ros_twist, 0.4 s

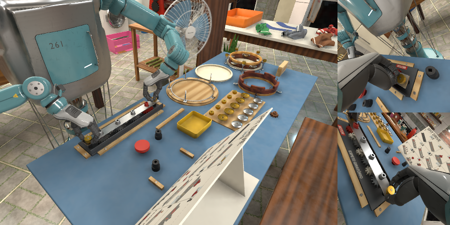R 341 -123 54, 0 0 -100, 90 44 0, 29, tips 15 25 124, 23 68 126, 6 69 126. L 346 206 60, 1 -2 -100, 56 83 -1, 0, tips 9 -43 120, 24 -57 125, 5 -54 125. Base. Camera 883 -347 560, -50 62 -60, 77 63 1

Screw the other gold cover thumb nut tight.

right_twist: {linear: {x: 0.000, y: 0.000, z: 0.000}, angular: {x: 0.00, y: 0.00, z: 0.00}}
right_gripper: {position: 0.029}
right_thumb: {thumb_x: 0.000, thumb_y: 0.000, thumb_z: 0.000}
right_index: {index_x: 0.000, index_y: 0.000, index_z: 0.000}
right_middle: {middle_x: 0.000, middle_y: 0.000, middle_z: 0.000}
left_twist: {linear: {x: -0.002, y: 0.014, z: -0.008}, angular: {x: 0.02, y: 0.01, z: 0.09}}
left_gripper: {position: 0.005}
left_thumb: {thumb_x: -0.001, thumb_y: 0.027, thumb_z: 0.006}
left_index: {index_x: 0.001, index_y: -0.016, index_z: 0.001}
left_middle: {middle_x: 0.000, middle_y: -0.019, middle_z: 0.004}
cmd_vel: {linear: {x: 0.000, y: 0.000}, angular: {z: 0.000}}
